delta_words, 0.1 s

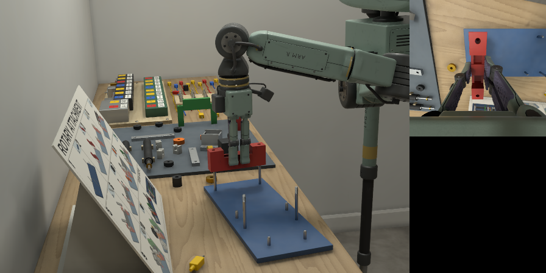R 50 393 1172, 0 100 0, 25 0 -97, 24. Base. Camera 483, -1 29 96, 100 5 0

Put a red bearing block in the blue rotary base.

R right 1 down 18 close 9
